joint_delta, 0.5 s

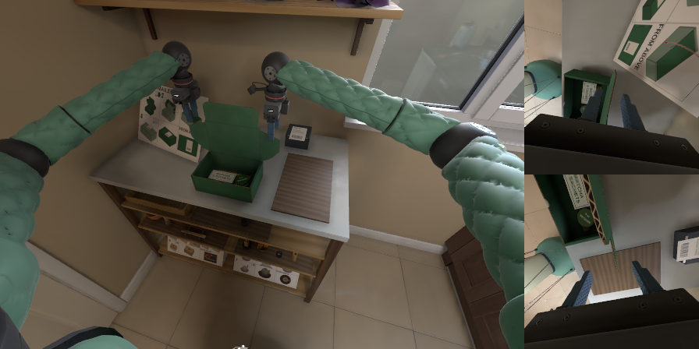R joints 80 19 -76 93 81 -101 -12, 791 69 252, 0 0 -100, 99 -13 0, 70. L joints 69 51 -58 93 77 -105 -62, 841 392 257, 0 0 -100, 99 -13 0, 34. Torso joints 768. Base. Camera 148 16 670, 70 10 -70, 15 -99 0

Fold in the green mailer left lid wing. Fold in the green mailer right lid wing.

R503498501487497501489500 L500500500501500500501500 B500500500
